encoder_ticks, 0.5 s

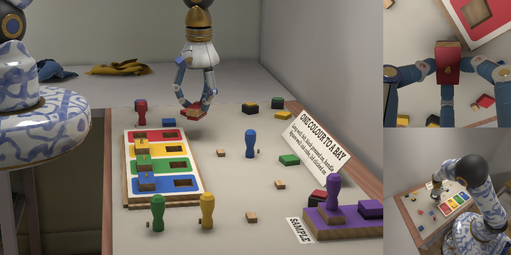R joints -43 36 -39 113 33 43 -132, 477 88 99, 1 0 -100, -44 90 0, 29, tips 0 -22 146, 21 12 146, -19 11 145. Torso joints 529. Base. Camera 296 -1231 507, 12 94 -33, 99 -12 0
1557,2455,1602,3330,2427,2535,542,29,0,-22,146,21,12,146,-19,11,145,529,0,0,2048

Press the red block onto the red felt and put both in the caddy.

1559,2295,1683,3596,2333,2364,295,14,0,-1,135,-4,-4,131,4,-2,132,529,0,0,2048
